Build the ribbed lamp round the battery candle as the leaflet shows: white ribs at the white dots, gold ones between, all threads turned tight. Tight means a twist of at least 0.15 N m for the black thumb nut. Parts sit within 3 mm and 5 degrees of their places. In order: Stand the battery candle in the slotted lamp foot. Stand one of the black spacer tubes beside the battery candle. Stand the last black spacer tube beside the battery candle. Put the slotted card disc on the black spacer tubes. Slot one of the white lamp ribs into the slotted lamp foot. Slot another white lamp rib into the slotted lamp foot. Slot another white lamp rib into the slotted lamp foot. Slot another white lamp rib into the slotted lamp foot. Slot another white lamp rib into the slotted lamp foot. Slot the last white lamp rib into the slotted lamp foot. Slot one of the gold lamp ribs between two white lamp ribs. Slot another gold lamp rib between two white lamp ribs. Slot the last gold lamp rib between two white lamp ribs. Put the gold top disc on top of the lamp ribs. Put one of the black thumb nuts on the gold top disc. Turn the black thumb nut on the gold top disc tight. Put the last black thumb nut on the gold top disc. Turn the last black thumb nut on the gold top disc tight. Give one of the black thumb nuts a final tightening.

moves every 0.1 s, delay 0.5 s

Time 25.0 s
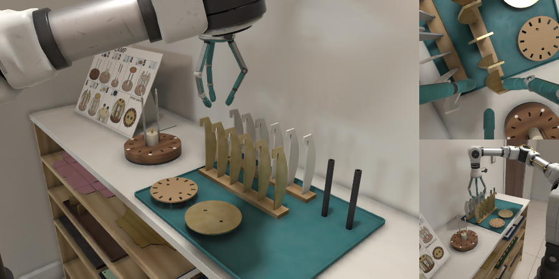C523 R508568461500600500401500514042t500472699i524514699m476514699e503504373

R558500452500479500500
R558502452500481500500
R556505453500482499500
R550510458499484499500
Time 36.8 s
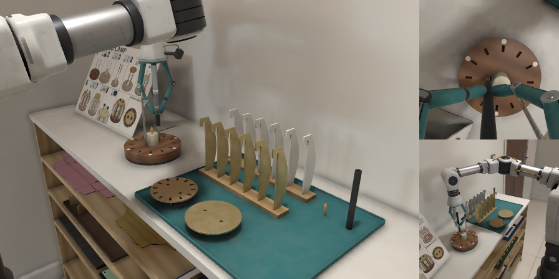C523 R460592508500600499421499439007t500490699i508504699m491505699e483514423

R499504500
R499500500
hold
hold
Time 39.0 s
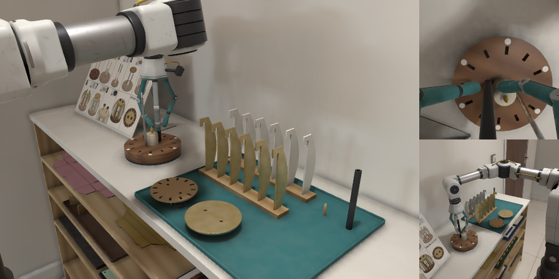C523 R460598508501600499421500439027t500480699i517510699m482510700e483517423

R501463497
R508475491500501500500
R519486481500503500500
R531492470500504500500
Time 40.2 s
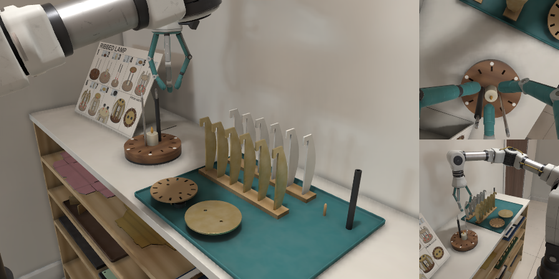C523 R476568493500600500416500445027t500480699i517510699m482510700e493503404

R554500449500511499500e511507452
R554501449500511500500e508506452
R554501449500511500500e506507456
R554500449499512500500e504507460
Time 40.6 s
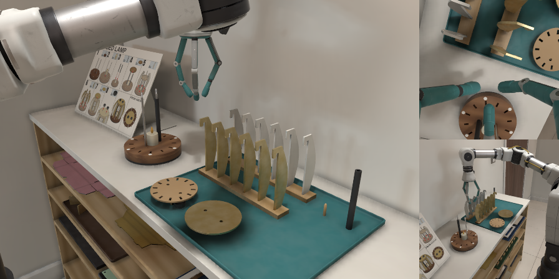C523 R495568476500600500411500455027t500480699i517510699m482510700e501503385

R554500449499512500500e502506463
R554500449500511500500
R554501449500511499500
R554500449500510499500
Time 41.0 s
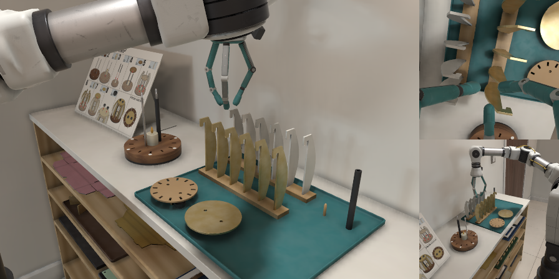C523 R515569459500600500405500468027t500480699i517510699m482510700e504505368

R554500449500510499500
R554500449500510499500
R553502449499510500500
R552505450499509500500
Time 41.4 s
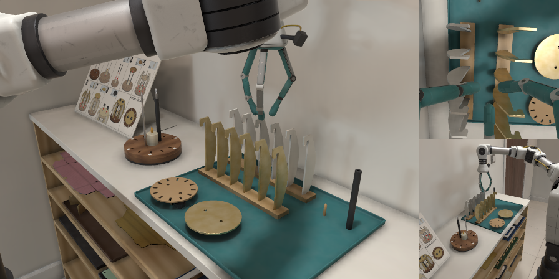C523 R534569441499600500402500481027t500480699i517510699m482510700e504507356

R546510456499508499500
R536516465500506499500
R523520477500504499500
R512523488500503499500
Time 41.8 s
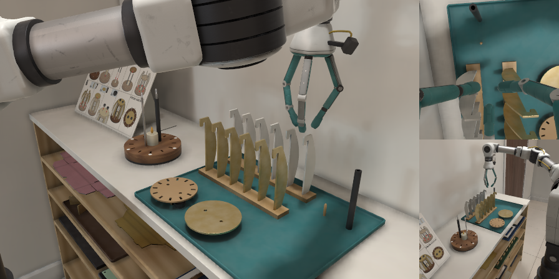C523 R553570424500600501400500493027t500480699i517510699m482510700e504509348

R504519496
hold
R498503500
hold
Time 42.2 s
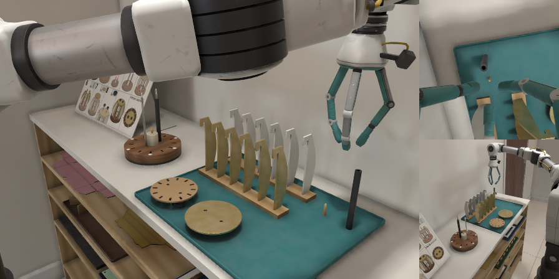C523 R569574409499600501400499502027t500480699i517510699m482510700e505512347

hold
R498508500
R498519500
R499530500
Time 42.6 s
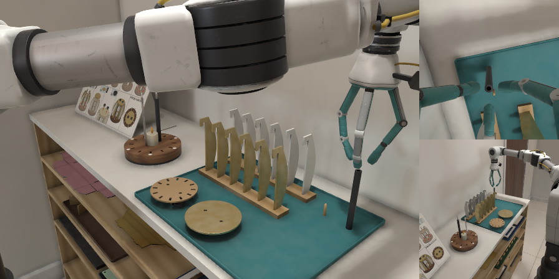C523 R571580407500600501400500504027t500480699i517510699m482510700e505514346

R499537501e502514502
R498541501
R498541501
R498538500
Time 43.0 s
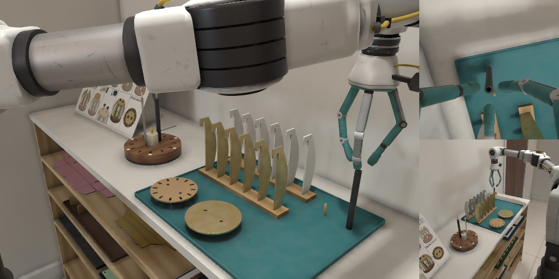C523 R571582407500600501400500504027t500480699i517510699m482510700e505516346

R498532500
R498524500499500499500
R498517500
R498510500
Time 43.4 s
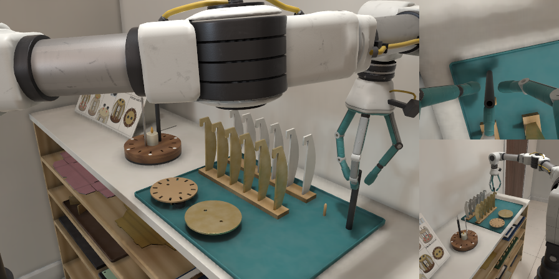C523 R571597408500600500400500504027t500480699i517510699m482510700e505520346

R498504500500500500500
hold
hold
hold
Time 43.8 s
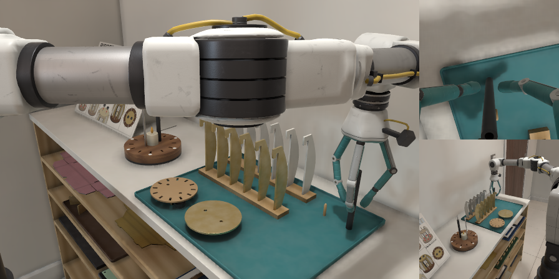C523 R571606407500600500400500504027t500480699i517510699m482510700e505524346

hold
hold
hold
hold
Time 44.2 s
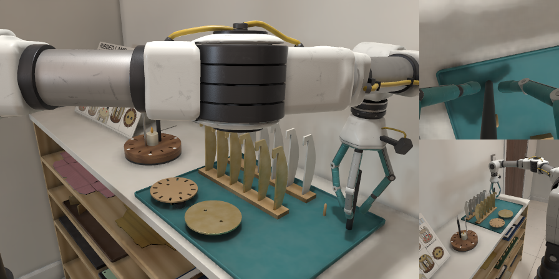C523 R571608407500600500400500504027t500480699i517510699m482510700e506525346

Rt500504500i496498500m504497500
hold
Ri496498500m505497500
Rt500504500i496497500m505498500
Rm505498500
Rt500504500i496498500m505498500
Rt500504500i496498500m504497500
Ri496498500m500499500
Rt500501499i496498498m504497498
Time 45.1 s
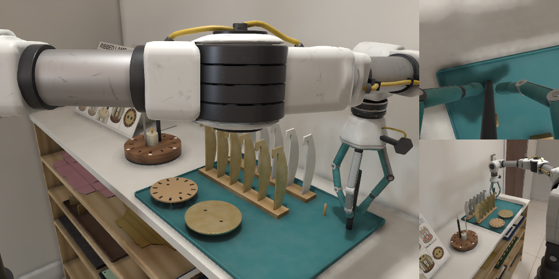C523 R571608407500600500400500504018t500484699i513508699m487507700e505525346

Rt500505498i491495496m510495496
Rm511495495
Rt500506498i493495497m510496496
R499493500i492495497
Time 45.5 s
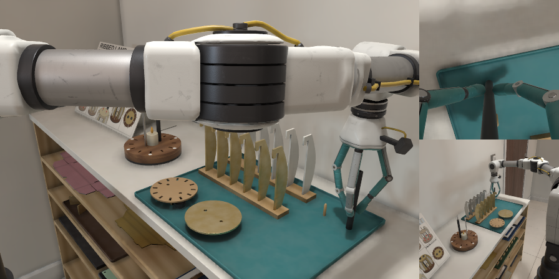C523 R571608407500600500400500504010t500488699i510506700m491505700e505525346

R499485500
R498476500i491495496
R498472500
R497465501t500506498m510496497
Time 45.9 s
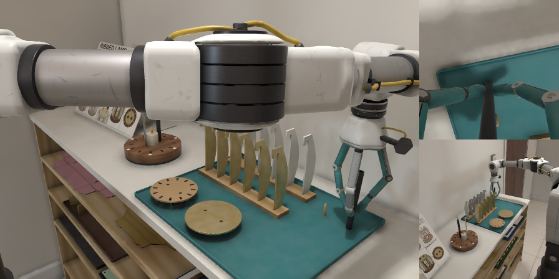C523 R571608407500600500400500504008t500489699i509505699m492504699e505525346

R495458503i490495496
R489448507m510496496
R481440513i490494496
R471438521
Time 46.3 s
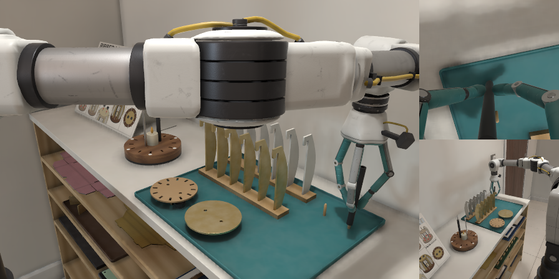C523 R571603407500600500400500504008t500489699i510505699m492504699e505523346

R461443529
R452453535
R446463540e498482509
R442472543
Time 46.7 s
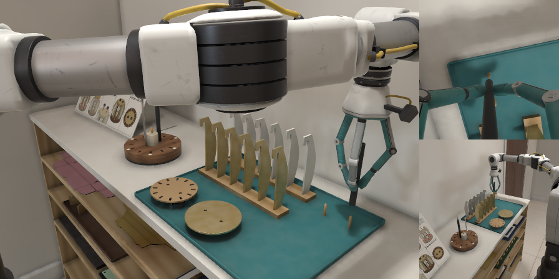C523 R570589409500600500400500504008t500489699i510505699m492504699e505516345

R440479545
R439485546
R438488546
R438489546
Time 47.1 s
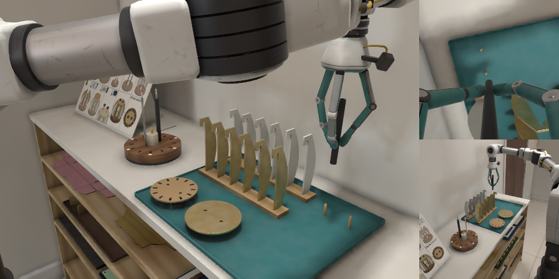C523 R557571419501600500400501504008t500489699i510505699m492504699e504509347

R438490546
R437490546e498490531
R437490546e497490536
R438490546e495489538
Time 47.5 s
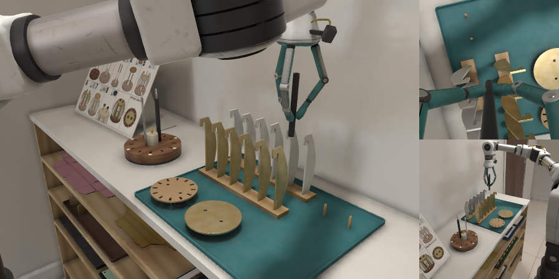C523 R537564434501600500400501504008t500489699i510505699m492504699e504505353

R438490547e493489542
R438491546
R438490546
R438490546
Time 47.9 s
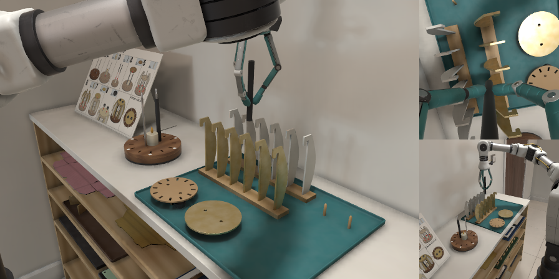C523 R516561449501600499400501504008t500489699i510505699m492504699e503501364

R438490546
R438491546
R438491546
R439492545
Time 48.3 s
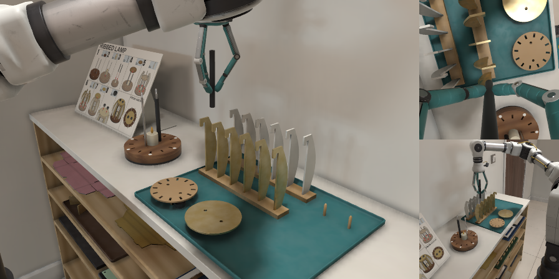C523 R495558465501600499400501504008t500489699i510505699m492504699e500497380

R441493543
R449496538
R459499529i489495496m510497497
R473504519
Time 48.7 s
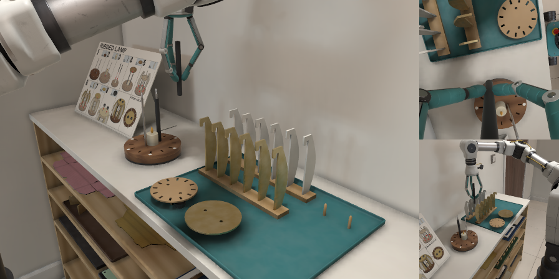C523 R474555481501600499400501504008t500489699i510505699m492504699e493494398

R486511510
R494513503
hold
hold
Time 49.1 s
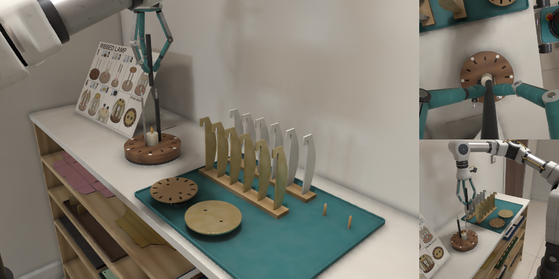C523 R455553495501600499400501504008t500489699i510505699m492504699e483492414

R498500500
hold
hold
hold
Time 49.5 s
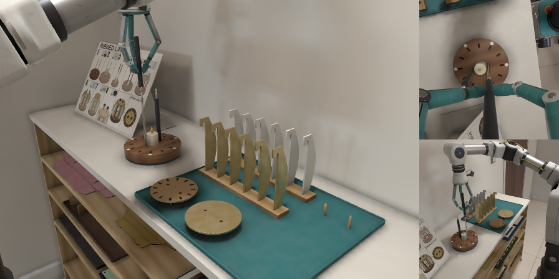C523 R451557499500600499400500504008t500489698i510505699m492505699e482493416

hold
R499500501
hold
hold
R498499500
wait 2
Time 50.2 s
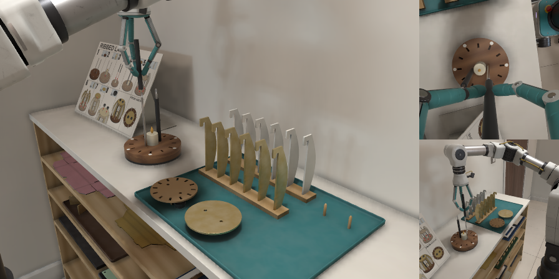C523 R451558499500600500400500504008t500489698i510505699m492505699e482494416

hold
R499500501
R499502501500500501500
R499503501
R499503501
R499503501
R498504501
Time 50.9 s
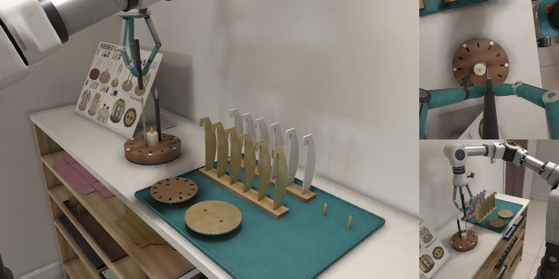C523 R451558499500600500400500504008t500489698i510505699m492505699e482494416

R498505500
R498506500
R499507500
R499506500
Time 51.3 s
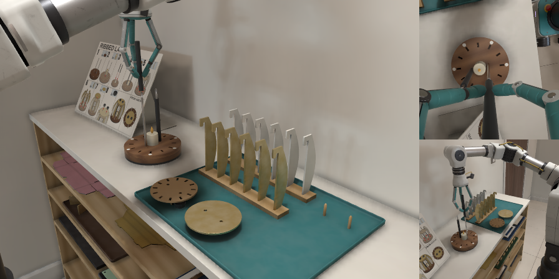C523 R451559499499600500400499504008t500489698i510505699m492505699e482495416

hold
hold
hold
R498509500
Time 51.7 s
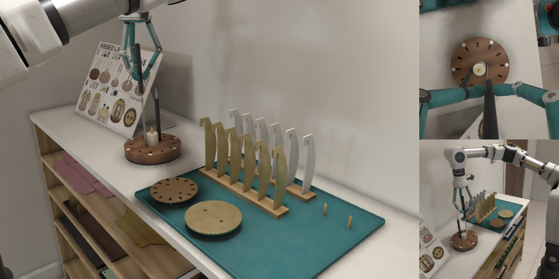C523 R451561499499600500400499504008t500489698i510505699m492505699e483496416

R498520500t500508498i487493495m514495495
R499531500t500509497i486492494
R499536501m514494494
R499539500
R498540500
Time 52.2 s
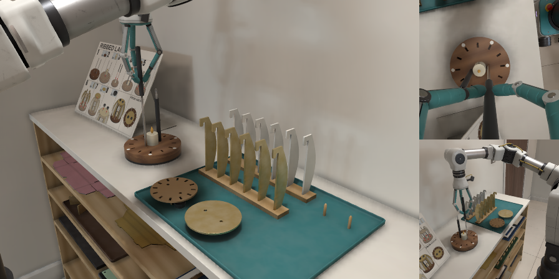C523 R451562499499600500400499504008t500489698i510505699m492505699e483497416

R498541500
R499540500
R498540500
R499539500
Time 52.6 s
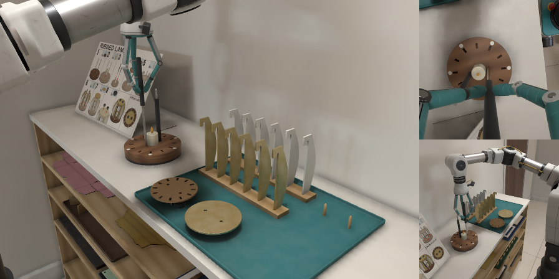C523 R451573499499600499400499504007t500490698i510505699m493505699e485502417

R498533500
R499527500
R498520500
R498514500
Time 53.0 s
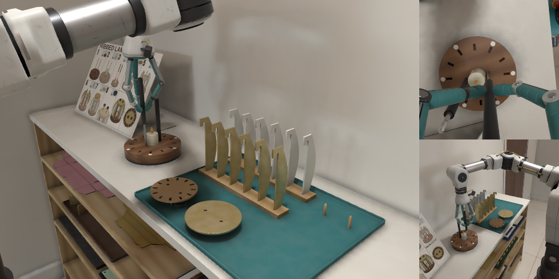C523 R451587499499600499400499504007t500490698i510505699m493505699e486509418

R498508500
hold
hold
hold
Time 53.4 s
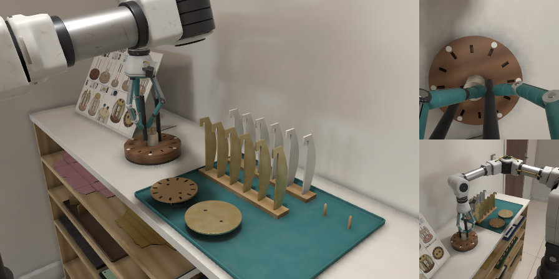C523 R451598499499600499400499504007t500490698i510505699m493505699e487515419

Rt500506498i489495496m510496496
Rt500502499i496498499m503499499
Rt500499500i501500500m499500500
Rt500499500i501500500m499501500
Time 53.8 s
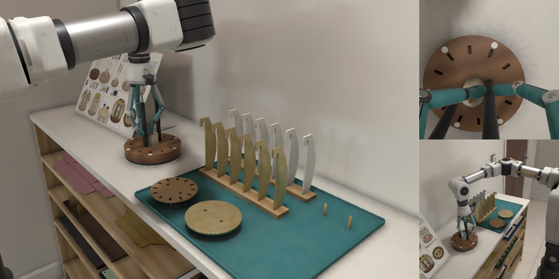C523 R451601499499600500400499504008t500490698i510506699m492505699e487516419

R499500500t500498500i502501500m499501500
Rt500498500i502501500m498501500
Rt500494500i505503500m494503500
Rt500488501i509505500m489506500
Rt500484501i513508500m485508500
Rt500482501i515509500m484509500
Rt500482500i515509500m484509500
Rt500483500i515509500m484509500
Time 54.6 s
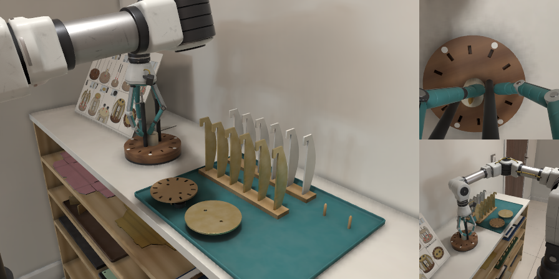C523 R451602499499600500400499504016t500485699i513507699m489507700e487516419

Rt500483500i515509500m485509500
Rt500483500i516509500m485509500
Rt500483500i516509500m485509500
Rt500484500i515508500m485508500
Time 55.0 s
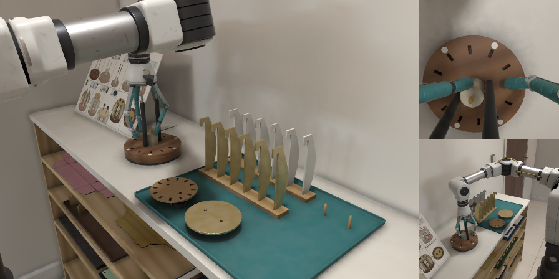C523 R451602499499600500400499504058t500463700i531518700m470517700e487516419

Rt500491500
hold
R498497500i501501500
R498487500
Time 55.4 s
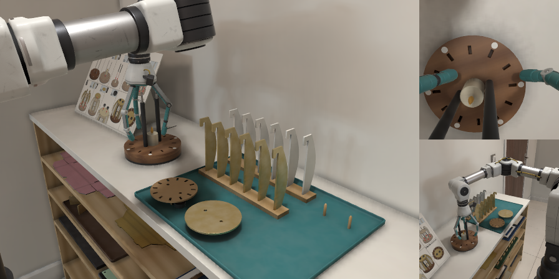C523 R451602499499600500400499504104t500440700i550529700m450529700e487516419

R498475501e498486500
R499462501
R499452500
R499447500
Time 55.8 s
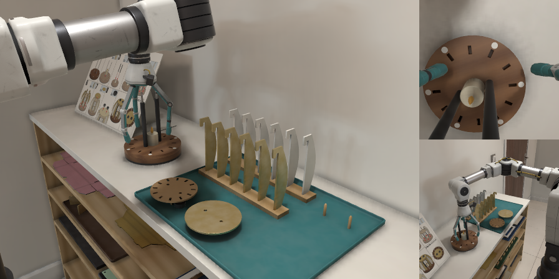C523 R451602499499600500400499504124t500431700i560534700m441534700e487516419

R498445500
R498445500
R499445499
R501450495499500500500
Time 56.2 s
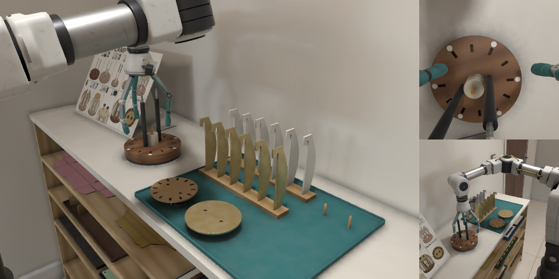C523 R451591499499600500400499504124t500431700i560534700m441534700e486510418

R503458488
R508471478
R513485468
R518502456
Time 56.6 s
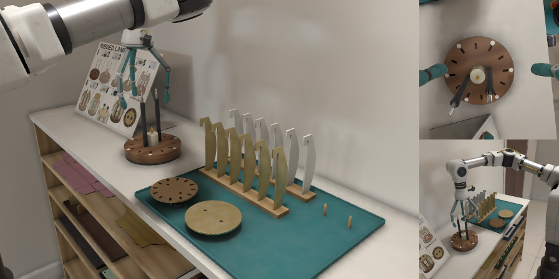C523 R451572499499600500400499504124t500431700i560534700m441534700e485501417

R521516447
R523525442
R524530440
R524531440e525516439
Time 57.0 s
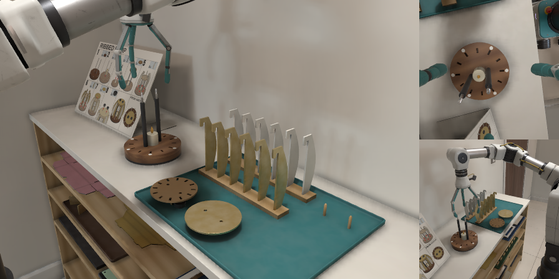C523 R454561493499600499400499504124t500431700i560534700m441534700e487495410

R524532440500500499500
R523532440
R523535441
R521540446
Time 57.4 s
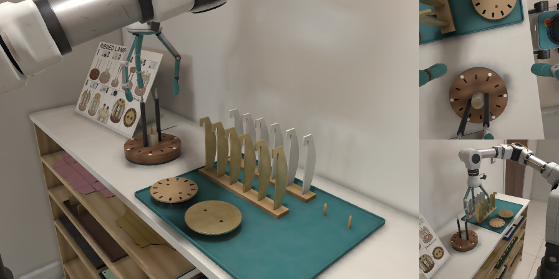C523 R462568474499600500400499504124t500431700i560534700m441534700e497499392

R519546452
R514550464
R508549476
R503542488e502519488
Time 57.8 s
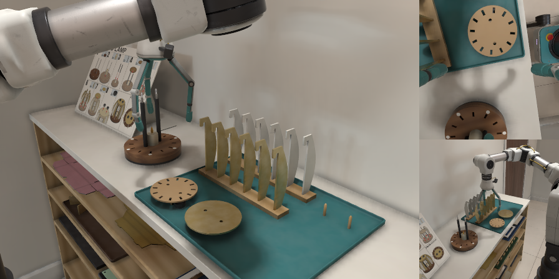C523 R471580453500600501400500504124t500431700i560534700m441534700e504505371

R501531496e501512496
R499518499
hold
hold
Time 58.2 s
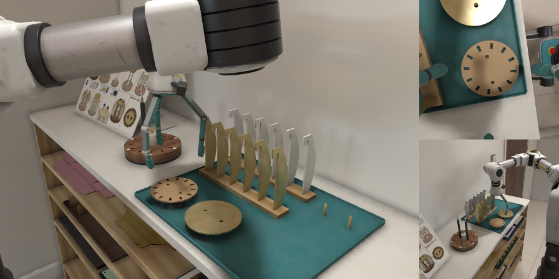C523 R477596440500600500400500504124t500431700i560534700m441534700e506515356

hold
hold
R499510501
R499520501
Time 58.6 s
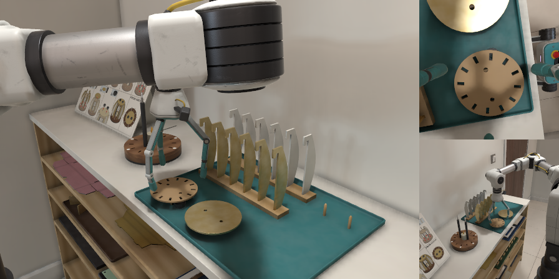C523 R477605438500600500400500504124t500431700i560534700m441534700e506517356

R499525501
R499522501
R499514500
R498506500
hold
